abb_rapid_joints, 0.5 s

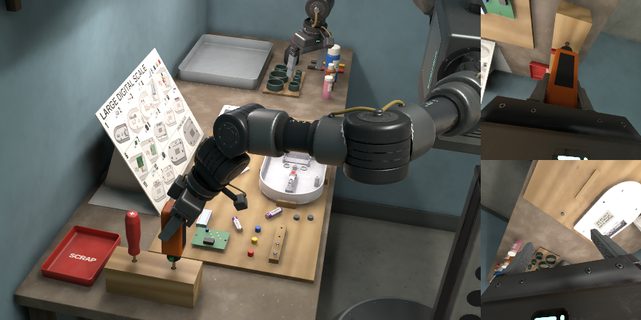R joints 119 38 -122 128 -71 3 -145, 450 -291 199, 11 -9 -99, 64 77 0, 110. L joints 105 64 -115 91 -52 -7 116, 615 516 175, 50 1 -87, -1 100 0, 42. Torso joints 787. Base. Camera 311 1420 936, 16 -83 -53, -98 -21 5
T_ROB_R: MoveAbsJ [119.0,38.2,-122.2,128.1,-70.5,3.2,-145.0], vmax, fine, tool0;
T_ROB_R: g_MoveTo 110.0;
T_ROB_L: MoveAbsJ [104.9,64.3,-115.0,90.8,-51.7,-7.3,116.2], vmax, fine, tool0;
T_ROB_L: g_MoveTo 42.0;
Set_torso [786.5];
Set_base [0.0,0.0,0.0];

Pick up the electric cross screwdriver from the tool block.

T_ROB_R: MoveAbsJ [119.1,38.4,-122.2,128.3,-70.5,3.1,-145.0], vmax, fine, tool0;
T_ROB_L: MoveAbsJ [109.2,64.5,-112.8,91.5,-57.8,-5.8,117.1], vmax, fine, tool0;
T_ROB_L: g_MoveTo 32.0;
Set_base [-0.1,0.0,0.0];
